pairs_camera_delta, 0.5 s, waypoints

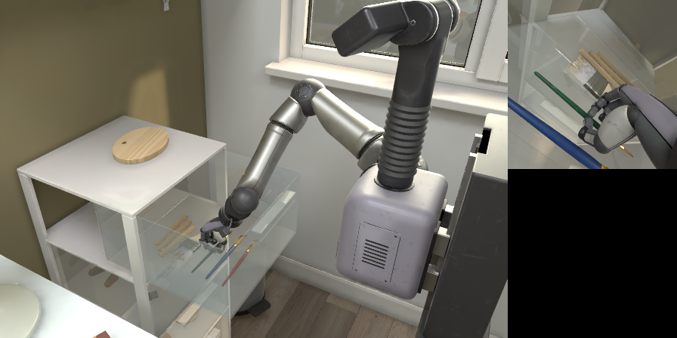R -110 223 1189, 1 93 37, -85 -19 50, 0, tips 15 30 90, 16 45 91, 5 36 59, -8 34 53. Camera 802, 1 -86 -51

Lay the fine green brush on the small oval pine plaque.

position x=+0 y=-33 z=-19 grip=+1 thumb thumb_x=+0 thumb_y=+4 thumb_z=-2 index index_x=+0 index_y=-2 index_z=-1 middle middle_x=+0 middle_y=+0 middle_z=-4 ring ring_x=+0 ring_y=+1 ring_z=-4
